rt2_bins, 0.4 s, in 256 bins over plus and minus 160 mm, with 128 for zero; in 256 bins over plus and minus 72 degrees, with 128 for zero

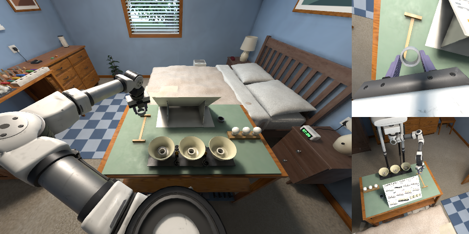R 765 203 201, 21 11 -97, 45 -89 0, 48. Base. Head 0 45. Camera 252 0 658, 71 0 -71, 0 -100 0

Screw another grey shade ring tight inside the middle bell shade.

0 77 57 128 128 128 153 165 128 128 128 128 128
